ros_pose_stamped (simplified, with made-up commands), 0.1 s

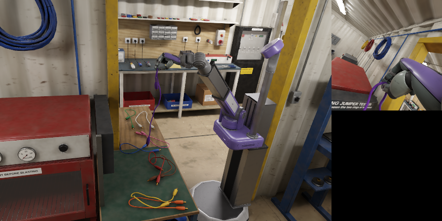R 757 243 759, 67 -22 -71, 61 -38 69, 0, tips 14 41 122, 22 51 120, 7 52 124, -8 29 64, -17 31 56. Base. Camera 1098 1494 1157, -28 -85 -45, -96 28 8
pose: {position: {x: 0.7567, y: 0.2434, z: 0.7587}, orientation: {x: 0.793, y: 0.475, z: 0.251, w: 0.288}}
gripper: {position: 0.0000}
thumb: {thumb_x: 0.0138, thumb_y: 0.0409, thumb_z: 0.1218}
index: {index_x: 0.0216, index_y: 0.0509, index_z: 0.1199}
middle: {middle_x: 0.0071, middle_y: 0.0517, middle_z: 0.1242}
ring: {ring_x: -0.0078, ring_y: 0.0289, ring_z: 0.0640}
little: {little_x: -0.0171, little_y: 0.0306, little_z: 0.0563}
base: {forward: 0.0000, left: 0.0000, turn_left: 0.000}

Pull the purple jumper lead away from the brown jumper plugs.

pose: {position: {x: 0.7565, y: 0.2435, z: 0.7590}, orientation: {x: 0.793, y: 0.475, z: 0.250, w: 0.288}}
thumb: {thumb_x: 0.0191, thumb_y: 0.0711, thumb_z: 0.1057}
index: {index_x: 0.0200, index_y: 0.0380, index_z: 0.1144}
middle: {middle_x: 0.0046, middle_y: 0.0342, middle_z: 0.1140}
ring: {ring_x: -0.0081, ring_y: 0.0283, ring_z: 0.0633}
little: {little_x: -0.0166, little_y: 0.0305, little_z: 0.0574}
